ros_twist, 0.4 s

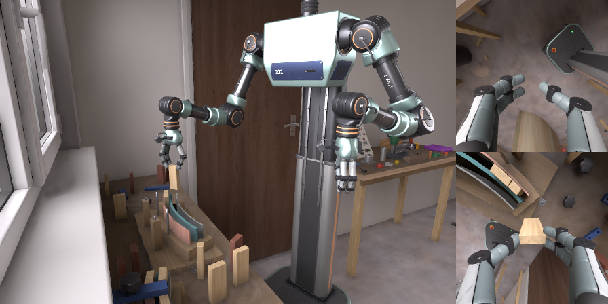R 496 -298 992, 0 0 -100, 24 -97 0, 35, tips 0 -26 145, 12 26 146, -12 26 146. L 305 299 1017, 0 0 -100, -75 -66 1, 23, tips 0 21 145, 12 -19 146, -12 -19 146. Base. Camera 1084 635 1320, -67 -70 -25, -72 69 -1

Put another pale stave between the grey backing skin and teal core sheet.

right_twist: {linear: {x: 0.090, y: 0.120, z: 0.074}, angular: {x: -0.01, y: 0.00, z: -1.49}}
right_gripper: {position: 0.020}
right_thumb: {thumb_x: 0.000, thumb_y: 0.000, thumb_z: 0.000}
right_index: {index_x: 0.000, index_y: 0.000, index_z: 0.000}
right_middle: {middle_x: 0.000, middle_y: 0.000, middle_z: 0.000}
left_twist: {linear: {x: 0.000, y: 0.000, z: 0.000}, angular: {x: 0.00, y: 0.00, z: 0.00}}
left_gripper: {position: 0.024}
left_thumb: {thumb_x: 0.000, thumb_y: 0.000, thumb_z: 0.000}
left_index: {index_x: 0.000, index_y: 0.000, index_z: 0.000}
left_middle: {middle_x: 0.000, middle_y: 0.000, middle_z: 0.000}
cmd_vel: {linear: {x: 0.000, y: 0.000}, angular: {z: 0.000}}
